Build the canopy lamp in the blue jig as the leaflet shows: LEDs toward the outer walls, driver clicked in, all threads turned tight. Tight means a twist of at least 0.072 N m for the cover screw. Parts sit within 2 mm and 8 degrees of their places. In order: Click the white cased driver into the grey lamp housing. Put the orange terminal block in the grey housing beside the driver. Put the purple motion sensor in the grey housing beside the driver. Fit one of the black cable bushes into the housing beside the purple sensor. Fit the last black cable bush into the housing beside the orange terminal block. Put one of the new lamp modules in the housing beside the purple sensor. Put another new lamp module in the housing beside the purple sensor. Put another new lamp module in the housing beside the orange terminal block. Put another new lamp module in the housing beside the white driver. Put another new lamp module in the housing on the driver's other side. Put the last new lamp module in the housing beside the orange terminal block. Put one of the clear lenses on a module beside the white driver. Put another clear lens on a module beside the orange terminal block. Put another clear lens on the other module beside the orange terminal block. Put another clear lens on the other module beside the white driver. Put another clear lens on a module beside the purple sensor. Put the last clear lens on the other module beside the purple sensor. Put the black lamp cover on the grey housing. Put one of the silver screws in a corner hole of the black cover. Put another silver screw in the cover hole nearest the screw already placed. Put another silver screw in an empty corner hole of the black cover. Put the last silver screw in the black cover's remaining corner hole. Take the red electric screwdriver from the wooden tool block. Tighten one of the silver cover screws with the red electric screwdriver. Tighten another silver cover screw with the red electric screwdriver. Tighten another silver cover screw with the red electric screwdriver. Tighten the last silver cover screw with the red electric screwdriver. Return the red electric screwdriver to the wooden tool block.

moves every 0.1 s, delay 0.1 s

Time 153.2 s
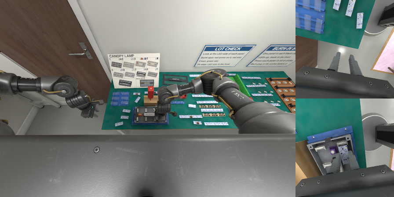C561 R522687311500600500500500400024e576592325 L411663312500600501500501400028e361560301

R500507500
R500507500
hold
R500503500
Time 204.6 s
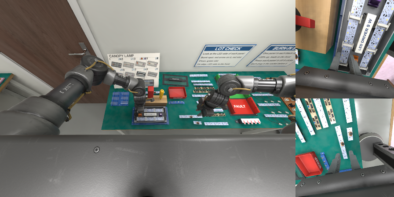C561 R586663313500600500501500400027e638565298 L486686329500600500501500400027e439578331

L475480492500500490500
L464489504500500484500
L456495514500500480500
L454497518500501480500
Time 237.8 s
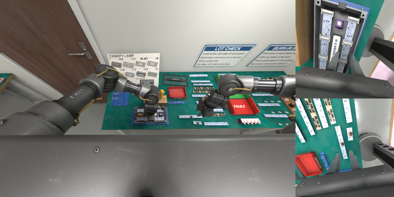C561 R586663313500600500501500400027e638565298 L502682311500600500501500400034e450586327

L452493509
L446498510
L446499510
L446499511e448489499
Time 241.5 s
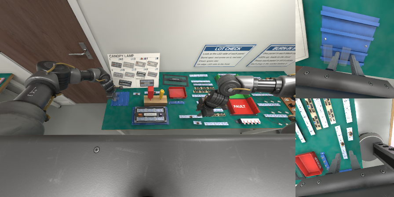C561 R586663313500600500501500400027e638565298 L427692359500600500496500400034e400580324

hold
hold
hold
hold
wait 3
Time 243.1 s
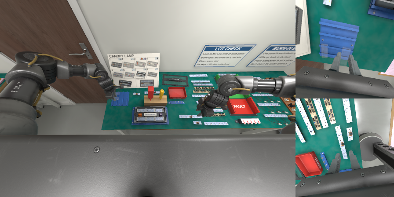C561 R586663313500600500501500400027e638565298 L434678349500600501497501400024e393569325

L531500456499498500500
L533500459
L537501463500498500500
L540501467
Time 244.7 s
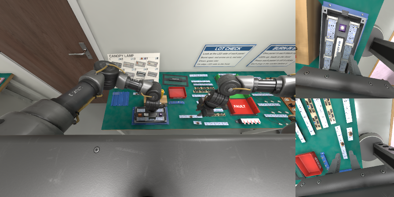C561 R586662313500600500501500400027e638565298 L508678313500600499500499400024e453583328

L537506494
L520511497
L506510500
L500505500
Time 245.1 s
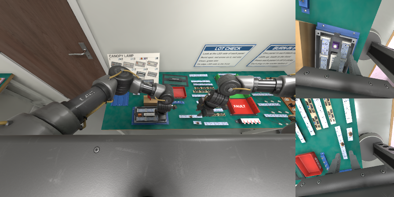C561 R586663313500600500501500400027e637565298 L521681311500600500501500400024e468584322

hold
hold
hold
L500511500
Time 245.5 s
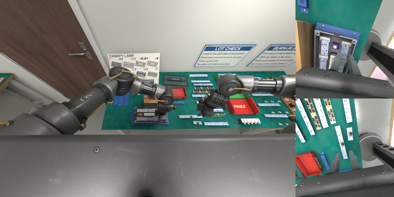C561 R586662313500600500501500400027e638565298 L522681311500600500500500400024e468585321

L499521501
L498520500
L499511500
L500506500
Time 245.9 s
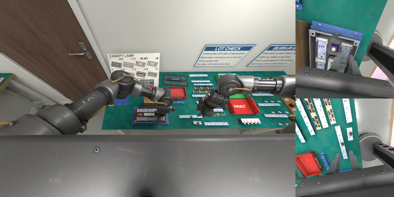C561 R586662313500600500501500400027e638565298 L521688311500600500501500400024e469589319

L500505500
L500504500
hold
hold
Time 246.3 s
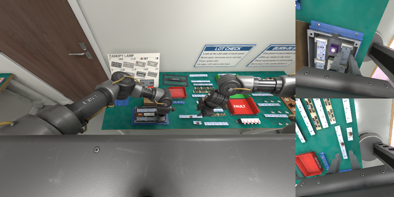C561 R586662313500600500501500400027e638565299 L521689312500600500500500400024e469590319

L500502500500500500510
L500502500500500500503
hold
hold
hold
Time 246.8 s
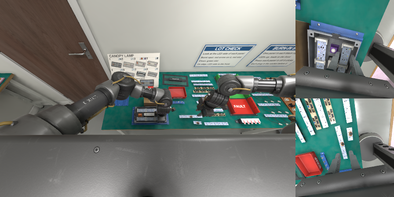C561 R586663313500600500501500400027e638565298 L521689311500600500500500400032e469590319

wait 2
L500499500
L500496500
L500485500
L497475500500499500507
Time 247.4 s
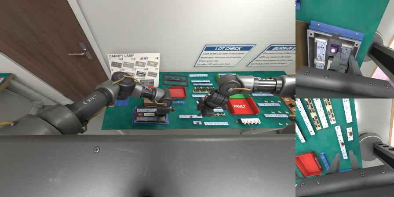C561 R586662313500600500501500400027e638565298 L521689311500600500500500400027e469590319

L488471502
L475475505500500500500
L461484509
L451494510
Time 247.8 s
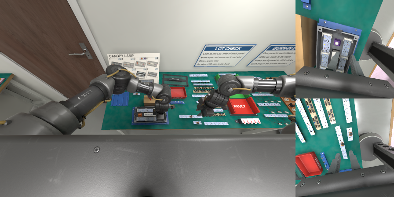C561 R586663313500600500501500400027e637565298 L517679312500600500501500400034e463584324

L445499511
L445499511
L445499511
L446500510
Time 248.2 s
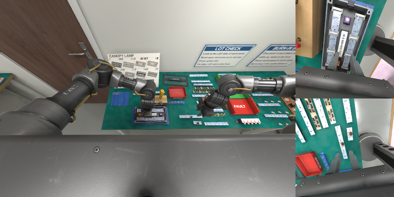C561 R586662313500600500501500400027e638565298 L496677317500600500501500400034e443581330

L445500511
L446499512
L448499513500499500500
L449499515
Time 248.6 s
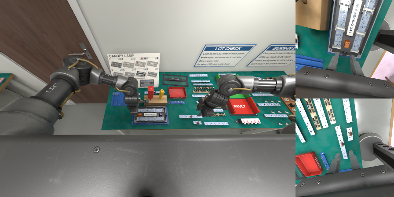C561 R586662313500600500501500400027e638565298 L474677321500600500501500400034e421579330

L451499519
L455499524e463486492
L460499529
L464499535
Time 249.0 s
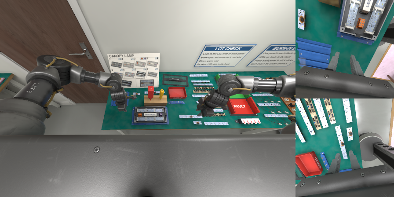C561 R586663313500600500501500400027e638565298 L454676329500600500502500400034e403574327

L467499540
L471499544
L473498548
L474498548
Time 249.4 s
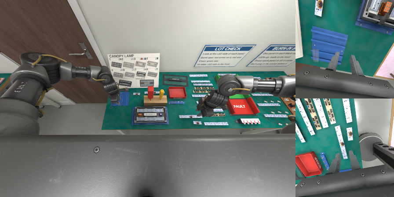C561 R586663313500600500501500400027e638565298 L441676345500600500502500400034e395570326

L474498549
L475499547
L480501539
L486503527
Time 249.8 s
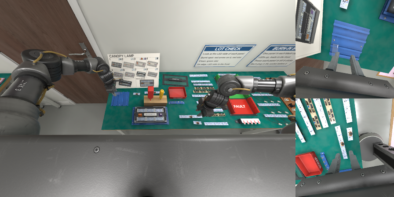C561 R586663313500600500501500400027e638565298 L430676364500600499502499400034e399569327

L494504513
L497503504
L499502500
L500501499
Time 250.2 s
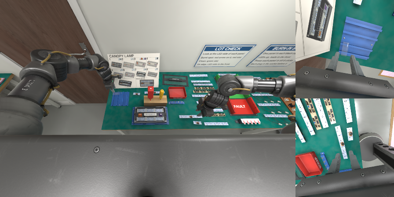C561 R586663313500600500501500400027e638565298 L426677372500600500502500400034e403570328

hold
hold
hold
L500519499500498500500
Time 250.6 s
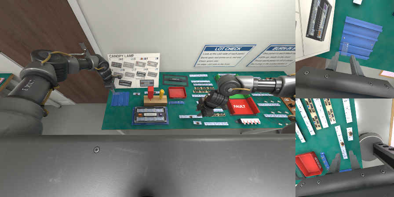C561 R586663313500600500501500400027e638565298 L426677371500600500502500400034e403570328

L501536499500496500500
L501539499
L501527501
L500516500
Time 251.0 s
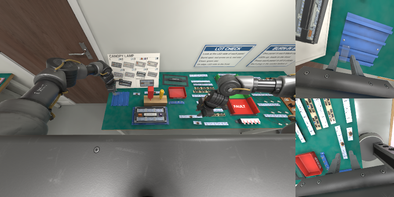C561 R586663313500600500501500400027e638565298 L427689371500600500505500400034e408579328

L500507499
L500501500
L500501500
L500501500500500500486
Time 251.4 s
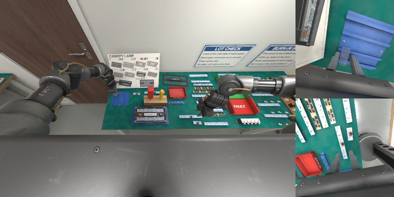C561 R586663313500600500501500400027e638565298 L427692371500600500505500400034e411582327

hold
hold
hold
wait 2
L500492500
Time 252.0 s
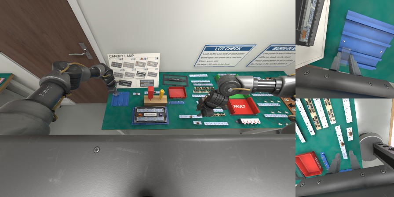C561 R586663313500600500501500400027e638565298 L427693371500600500505500400024e411582327

L500482499
L503469497
L508462491
L519470480
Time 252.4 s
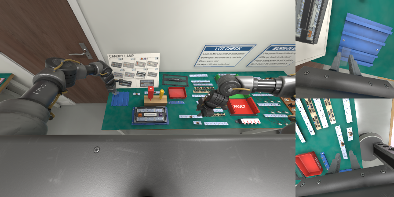C561 R586663313500600500501500400027e638565298 L427686371500600500505500400024e406577328

L529485468
L537495460499501500500
L538499458
L539500457500501500500
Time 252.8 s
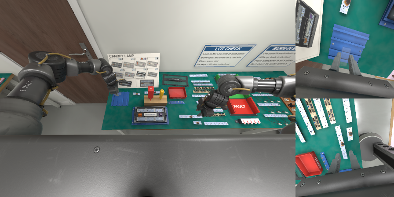C561 R586663313500600500501500400027e638565298 L438678360500600500505500400024e401571328

L539501457500501500500
L540501456499502500500
L540500457e523508505
L540500460500501500500e527507506
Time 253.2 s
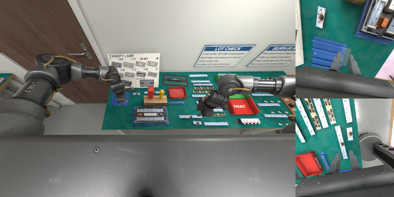C561 R586663313500600500501500400027e638565298 L454678342500600500503500400024e405574328

L541500462500501500500
L543501466
L545500473499501500500
L549500481
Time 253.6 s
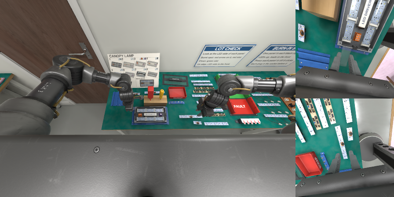C561 R586663313500600500501500400027e638565298 L470678326500600500502500400024e417578330

L551500488
L554500495
L556500500
L557500504
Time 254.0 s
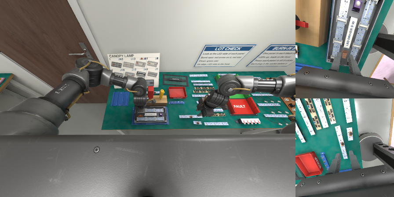C561 R586663313500600500501500400027e638565298 L491678321500600499501499400024e438581330

L557500505
L553501507
L546503510
L528507516
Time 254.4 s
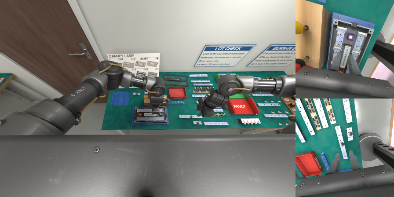C561 R586663313500600500501500400027e638565298 L514678323500600499501499400024e460582326

L512509519
L502508514
L499504506
L499501502
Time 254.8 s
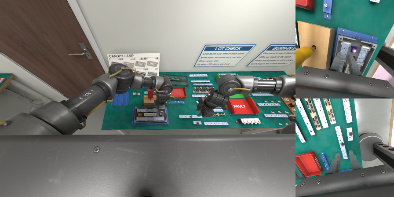C561 R586663313500600500501500400027e638565298 L521681329500600499501499400024e469583322

hold
L500500500
hold
hold
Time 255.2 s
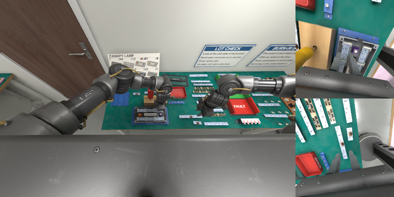C561 R586663313500600500501500400027e638565298 L521682329500600500501500400024e469583322

hold
L500510500
L500520499501501500500
L501519499
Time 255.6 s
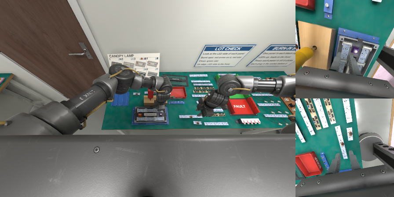C561 R586663313500600500501500400027e638565298 L521683329500600500501500400024e469583322

L500511500
L500506501
L500506500
hold
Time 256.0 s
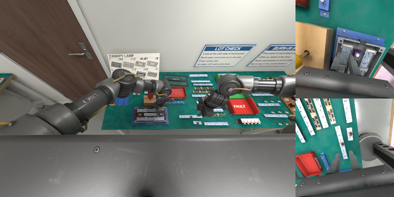C561 R586663313500600500501500400027e638565298 L521689329500600500500500400024e471587319

hold
hold
L499502499500500500510
L499502499500500500503
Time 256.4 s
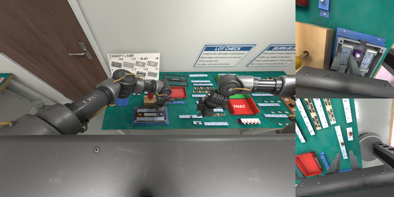C561 R586663313500600500501500400027e638565298 L522689329500600500500500400024e471587319

hold
hold
L500501500
hold
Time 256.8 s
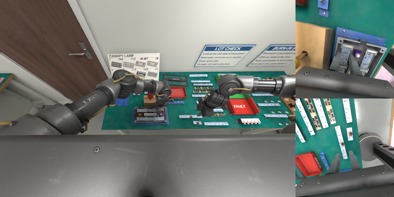C561 R586663313500600500501500400027e638565298 L521690329500600500500500400027e471588319

hold
L500498500
L500495500
L499486500
L498476498e490490509
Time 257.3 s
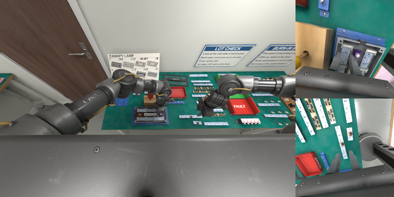C561 R586663313500600500501500400027e638565298 L521689329500600500500500400027e471587319

L493471488e482489513
L484474478
L469481480
L455487487
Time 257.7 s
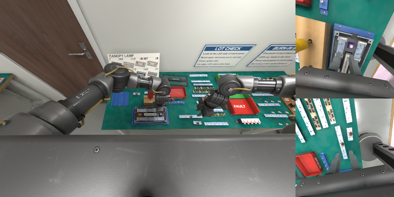C561 R586663313500600500501500400027e638565298 L517678324500600501500501400027e464583324

L447492492
L444493494e448489513
L444493494e452484511
L445493494e452484508
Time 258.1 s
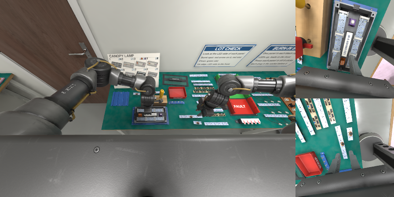C561 R586663313500600500501500400027e638565298 L496674320500600501500501400027e445580330

L445493493
L445493494
L445493494
L444493495
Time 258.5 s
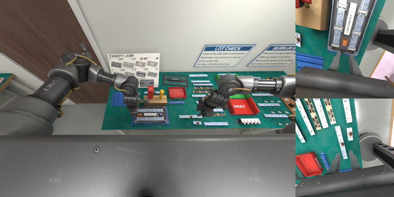C561 R586663313500600500501500400027e638565298 L474671318500600501500501400027e424575332

L444493494
L445493494
L446492494e442493479
L446492494
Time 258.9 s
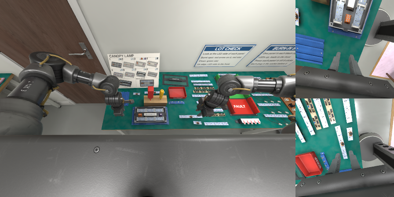C561 R586663313500600500501500400027e638565298 L451668316500600501500501400027e401572328

L446493494
L445493495
L445493495
L447493494
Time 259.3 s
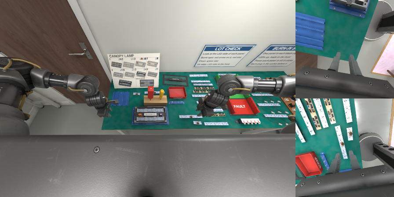C561 R586663313500600500501500400027e638565298 L429665314500600501500501400027e378568316

L455494494
L466495496
L480497499
L491499500
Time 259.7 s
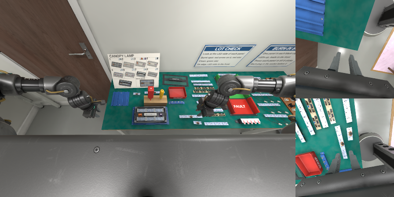C561 R586663313500600500501500400027e638565298 L413663312500600500500500400027e362563302

Le500496501
hold
hold
hold
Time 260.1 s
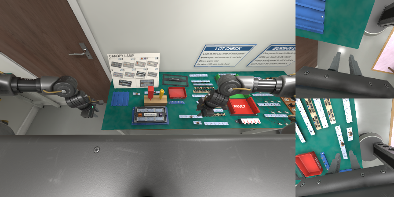C561 R586663313500600500501500400027e638565298 L411663312500600500500500400027e360561300

hold
B504500510
B511500527
R499500502 L499500501 B518501546
L497502502 B523501558
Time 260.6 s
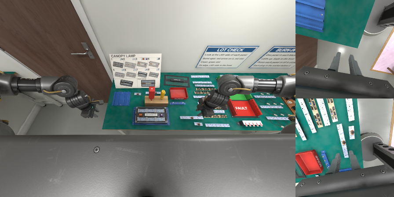C561 R586662314500600501501501400027e637565299 L411662312500600501500501400027e359562301

R497500503 B525501563
L498501500500499500500 B524501559
B519501548
L501498498500500500500 B512501532
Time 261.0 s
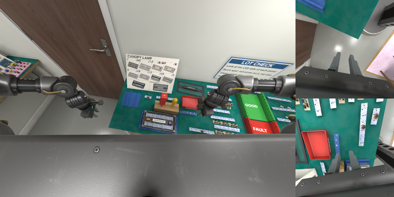C561 R586663313500600500501500400027e638565297 L411663311500600500501500400027e360561299

L502498498
R502500497 L502498499
L502499499
hold
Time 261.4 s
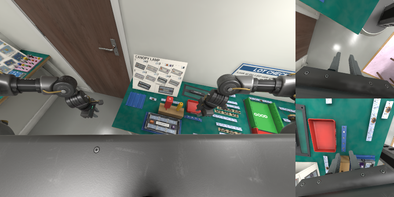C561 R586662313501600500501500400027e638565298 L411663312500600500500500400027e360561300

hold
hold
hold
hold
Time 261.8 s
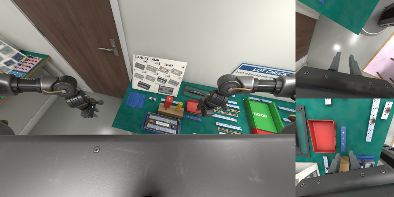C561 R586663313500600500501500400027e638565298 L411663312500600500501500400027e360561300

R511501516500503500521
R520503534500506500500
R525504544500508500500
R525504545500508500500
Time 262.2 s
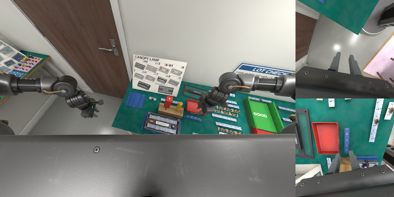C561 R590663320500600500497500400030e638564298 L411663312500600500500500400027e360561300

R525503544500508500500
R526503543501508500500
R525503543501508500500e490498513
R525504543501508500500
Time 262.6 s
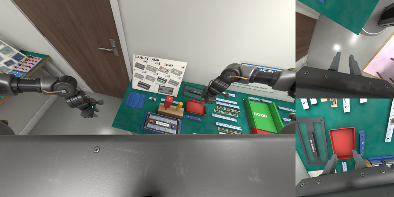C561 R600665337500600500486500401048e637564300 L411663312500600500500500400027e360561300

R525504544500508500500
R525504543500508499500
R525504543501508499500
R524504541501508499500
